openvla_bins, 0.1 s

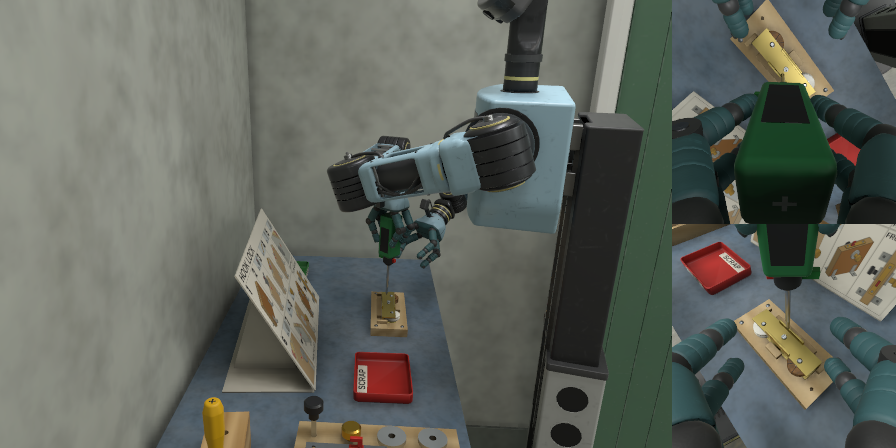R 192 79 1431, -61 69 -40, -71 -25 66, 70, tips 18 -43 131, 19 43 131, -19 42 131, -19 -43 131. L 133 35 1355, -1 94 35, 71 25 -66, 35, tips 18 26 130, 19 -26 130, -19 -24 130, -19 23 130. Base. Camera 706, 1 -94 -33

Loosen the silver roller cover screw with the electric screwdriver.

128 128 128 128 128 128 160 128 128 128 128 128 128 128 128 128 128 128 128 128 128 128 129 129 128 46 128 128 128 128 128 128 128 128 128 128 128 128 128 128 128
